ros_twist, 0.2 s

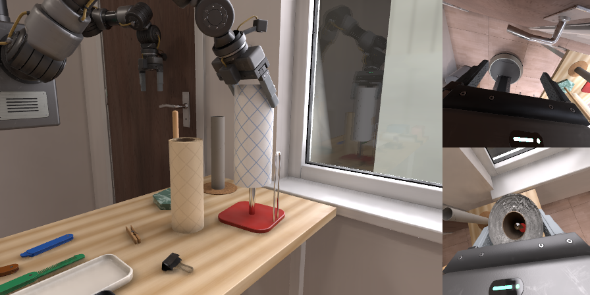R 379 -692 281, 61 -6 -79, -9 -100 0, 82. L 532 -49 316, 0 0 -100, 0 -100 0, 110. Camera -158 -1075 302, 72 66 -19, 68 -74 0

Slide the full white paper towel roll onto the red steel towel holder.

right_twist: {linear: {x: -0.005, y: 0.001, z: -0.183}, angular: {x: 0.00, y: 0.00, z: 0.00}}
right_gripper: {position: 0.077}
left_twist: {linear: {x: 0.000, y: 0.000, z: 0.000}, angular: {x: 0.00, y: 0.00, z: 0.00}}
left_gripper: {position: 0.110}
